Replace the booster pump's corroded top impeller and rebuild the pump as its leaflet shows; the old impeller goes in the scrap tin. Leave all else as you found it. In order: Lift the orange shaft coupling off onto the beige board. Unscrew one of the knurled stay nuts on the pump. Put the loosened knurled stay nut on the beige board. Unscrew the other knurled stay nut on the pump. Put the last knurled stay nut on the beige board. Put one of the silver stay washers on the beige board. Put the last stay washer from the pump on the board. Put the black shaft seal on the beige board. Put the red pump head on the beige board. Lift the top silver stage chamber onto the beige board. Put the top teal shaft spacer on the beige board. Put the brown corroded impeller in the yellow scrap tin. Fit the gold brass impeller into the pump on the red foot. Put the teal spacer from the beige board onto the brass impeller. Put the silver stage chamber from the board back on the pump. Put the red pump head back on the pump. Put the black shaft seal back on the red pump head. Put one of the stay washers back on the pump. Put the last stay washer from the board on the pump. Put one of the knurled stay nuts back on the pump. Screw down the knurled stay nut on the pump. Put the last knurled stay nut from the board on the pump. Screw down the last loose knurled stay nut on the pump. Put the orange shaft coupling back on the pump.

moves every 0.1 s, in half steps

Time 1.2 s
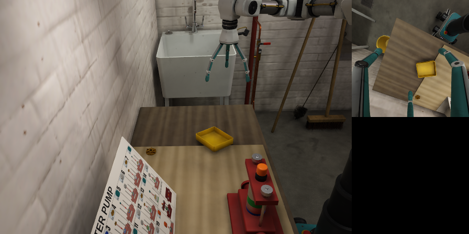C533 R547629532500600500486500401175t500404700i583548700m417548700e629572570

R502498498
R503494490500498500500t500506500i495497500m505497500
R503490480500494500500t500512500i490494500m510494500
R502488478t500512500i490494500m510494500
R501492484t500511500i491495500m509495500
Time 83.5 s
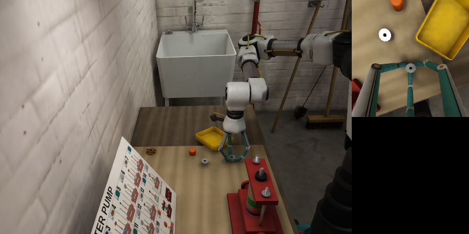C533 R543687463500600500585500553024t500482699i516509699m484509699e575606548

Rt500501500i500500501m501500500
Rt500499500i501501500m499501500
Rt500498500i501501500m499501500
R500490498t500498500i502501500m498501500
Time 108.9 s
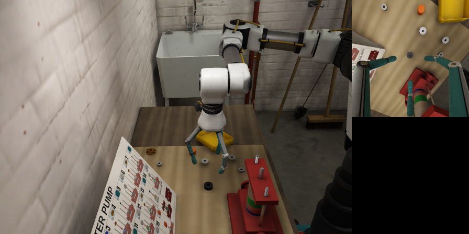C533 R519654427500600500600500497094t500447699i546527700m454526700e551579513

R538380462
R546384455
R555392446e502432462
R563402437e502432452
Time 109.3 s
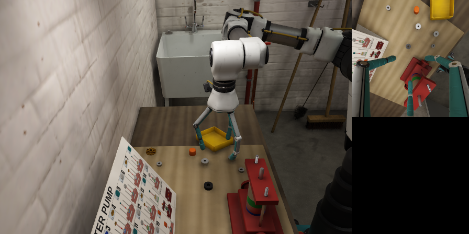C533 R527634419500600500600500497095t500446699i546527700m453527700e551568508

R572418428e502438448
R579432421
R586456414
R589478413
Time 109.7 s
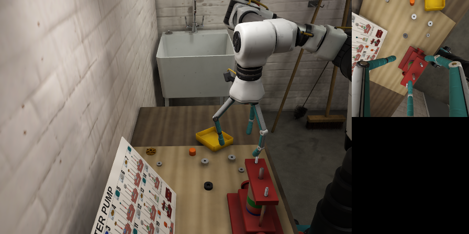C533 R540621406500600500600500497095t500446699i546527700m453527700e551557497

R579512421
R565540435500500500500
R541570458e489526468
R522590477e486542486
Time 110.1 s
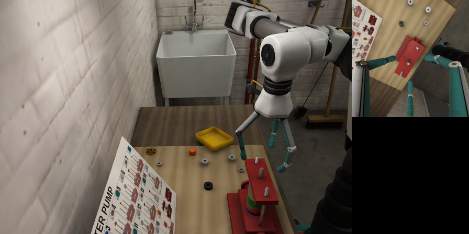C533 R552626395500600500600500497095t500446699i546527700m453527700e550558486

R509594491e486548498
R504586499e488546500
R504566499
R502544498
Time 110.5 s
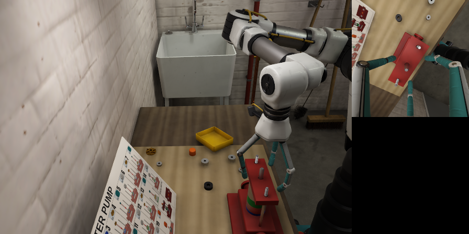C533 R553641394500600500600500497095t500446699i546527700m453527700e548565485

R502522498
hold
hold
hold
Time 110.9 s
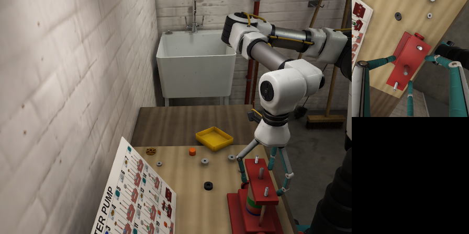C533 R553645394500600500600500497095t500446699i546527700m453527700e547567485

Rt500503500i498498500m502499500
Rt500508500i493496500m507496500
Rt500512500i490494500m510494500
Rt500512500i490494500m510494500
Rt500501500i490494500m511494500
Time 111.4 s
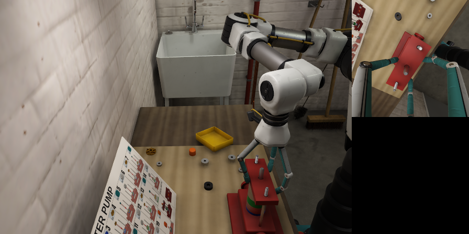C533 R553645394500600500600500497076t500455700i538523700m461523700e547567485

R505498497t500505499i495496499m506496499
R507498497t500518497i484488496m516488496
Rt500530494i474481492m525481492
R507498497t500533492i473479491m526479491
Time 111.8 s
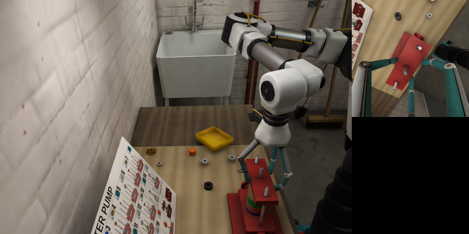C533 R553645394500600500600500497065t500455699i529521699m471521699e547567485

R507498497t500534492i483479494m516479494
R507498497t500531493i493478495m507478495
R507498497i495477496m505477496
R507498497i496477496m504476496
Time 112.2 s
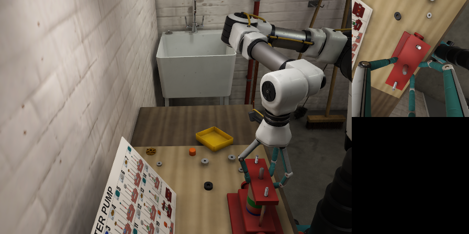C533 R553645394500600500600500497055t500454699i520518697m479518697e547567485

Ri497477496m504477496
Ri498477496m502477496
hold
R502496498i500477497m500477497
R502494498i501477497m499477497
R502486498
R502476498
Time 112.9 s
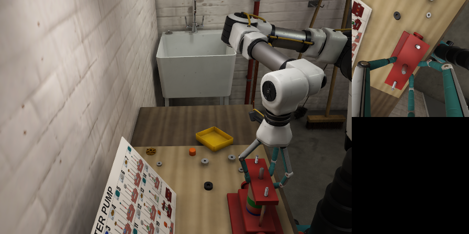C533 R554645394500600500600500497055t500452699i521516697m478516697e547567485

R502462498
R503450496i482485492m519485492
R502440498
R503440496
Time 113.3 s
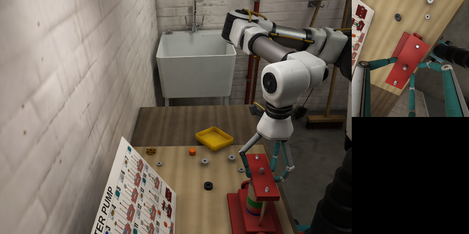C533 R554639394501600500600499497049t500453699i515518696m485518696e548564485

R504444499t500533494i491482495m508482495
R508460499t500497503i522509507m477511507
R504470503t500482507m476515509
R497476504t500486505
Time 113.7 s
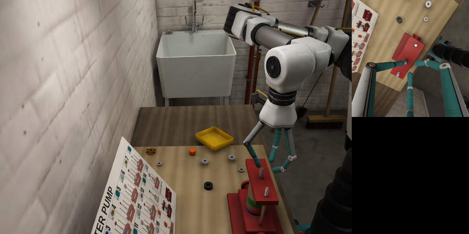C533 R554631394500600500600500497033t500474697i519509697m481510697e549560485

hold
R502492500m499501500
hold
Ri501501500
Rt500494499i506504500m495503500
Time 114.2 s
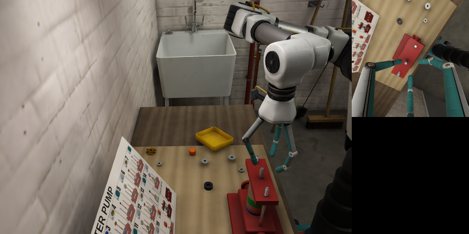C533 R554628395500600500600500497055t500466700i529516699m470517699e549559486

Rt500488499i510506500m490506500
Rt500484500i514508500m486508500
Rt500486500i512507500m487508500
Rt500492500m492505500
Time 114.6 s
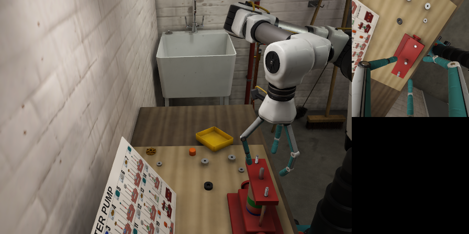C533 R554628395500600500600500497088t500449700i544525699m456525700e549559486

hold
hold
R501500496
R499512496
R497528493
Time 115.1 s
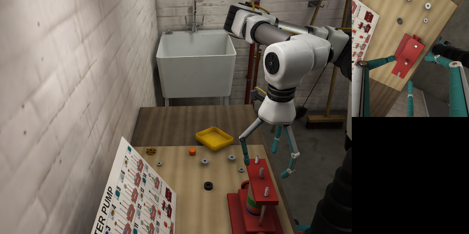C533 R553630394500600500600500497095t500446699i546527699m453527700e549559486

R497542493
R499548494
R501550496
R500552498
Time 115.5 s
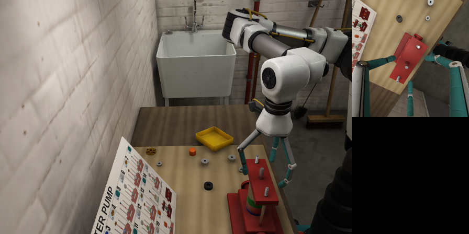C533 R553638394500600500600500497095t500446699i546527699m453527700e548564485

R502546498
R502538498
R502524498
hold
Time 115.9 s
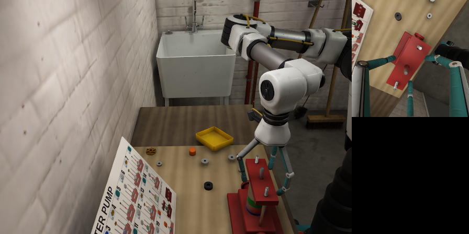C533 R553645394500600500600500497095t500446699i546527699m453527700e547569485

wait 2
Rt500501500i499499500m501500500
Rt500507500i494497500m506497500
Rt500512500i489494500m510494500
Rt500512500i489494500m510494500
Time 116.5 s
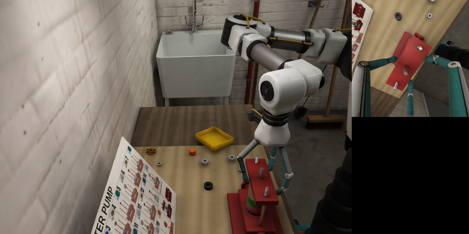C533 R553645394500600500600500497082t500453699i541524699m459524700e547569485

Rt500512500i490494500m510494500
R505498497t500505499i496496499m505496499
R507498497t500516497i484488496m517487496
Rt500527494i472479492m528480492
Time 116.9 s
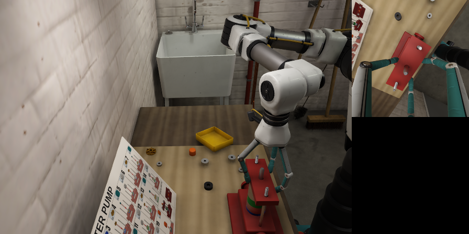C533 R553645394500600500600500497069t500456699i533522699m467522699e547569485

R507498497t500532493i472478492m528479492
Rt500533492i483479494m516479494
R507498497t500530493i493478495m506478495
Ri495477496m504477496
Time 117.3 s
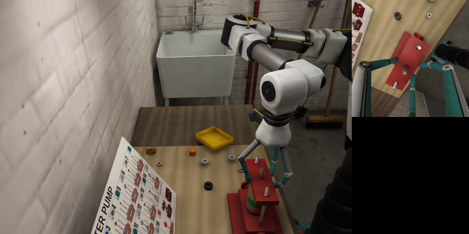C533 R553645394500600500600500497054t500455699i519519697m480519697e547569485

Ri496476496m503477496
Ri497477496m502477496
Ri498477496m501477497
R502498498i499477496m500477496
Ri500476497m499477497
Ri502476497m498477497
Rm497477497
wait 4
R501498496
hold
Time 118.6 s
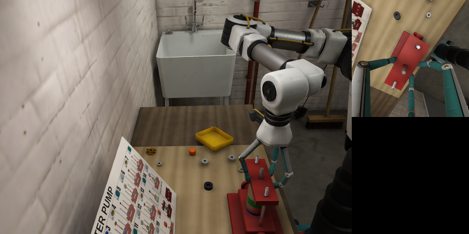C533 R554645394500600500600500497054t500452699i521516697m479516697e547569485

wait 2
R500492498
R502484498e504484503
R502474498e504482503
R503466496e504482501
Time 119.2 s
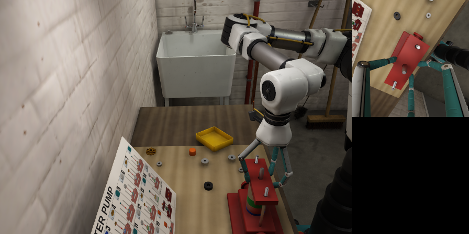C533 R554644394501600500600499497055t500451699i520516698m479516697e547567485

R503462496e504484503
R502464498e504484501
R500462498e506478503
R502454498e506478503
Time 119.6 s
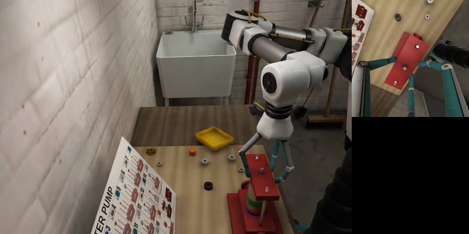C533 R554639394501600500600499497055t500452699i521516698m479516698e548565485

R503454496e504484501
R503458496e504486503
R502464498e504486501
R502464498e506480503
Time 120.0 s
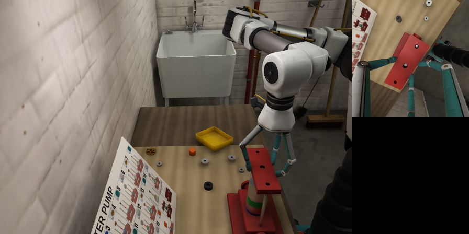C533 R554634394501600500600499497055t500451699i521516698m479516698e548562485

R502462498e505482505
R499462504e505484507
R493462521e506486525
R483460544e509484546
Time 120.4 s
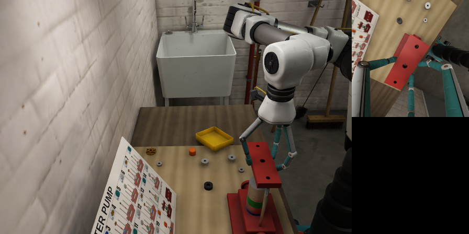C533 R553629394501600500600499497055t500451699i521516698m479516698e549560486

R468456572e512488575
R455454592e516492590
R441456604e519502598
R431460606e522506595
